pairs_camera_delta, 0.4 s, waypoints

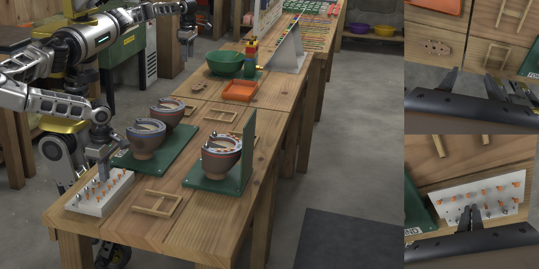R -290 124 1396, -2 89 45, -32 42 -85, 5. L -61 -331 1991, -2 89 45, -34 42 -85, 60. Base. Camera 1653, 2 -90 -44

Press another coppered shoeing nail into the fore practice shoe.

R: position x=+0 y=-17 z=-8 grip=-5 | base forward=+0 left=+0 turn_left=+0.0
